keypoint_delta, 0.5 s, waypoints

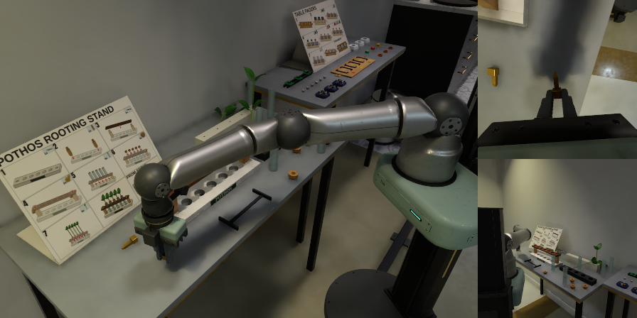R -174 686 593, 0 100 0, 91 0 -41, 15. Camera 1523, 0 57 82, 100 0 0

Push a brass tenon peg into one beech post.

R519460560512500484488500519
